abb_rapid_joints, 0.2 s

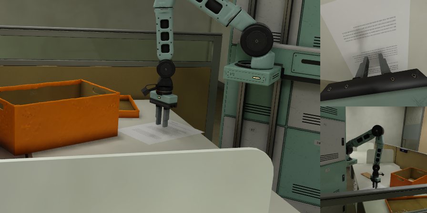R joints 74 53 -1 133 -13 -6 -41, 305 -441 35, 0 0 -100, -36 -93 0, 28. Torso joints 729. Camera 2017 366 596, -87 -42 -25, -45 89 7
MoveAbsJ [74.1,52.8,-1.4,132.9,-13.1,-5.7,-40.7], vmax, fine, tool0;
g_MoveTo 28.4;
Set_torso [729.0];

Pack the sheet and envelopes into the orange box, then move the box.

MoveAbsJ [74.1,53.2,-1.5,132.9,-13.1,-6.2,-40.7], vmax, fine, tool0;
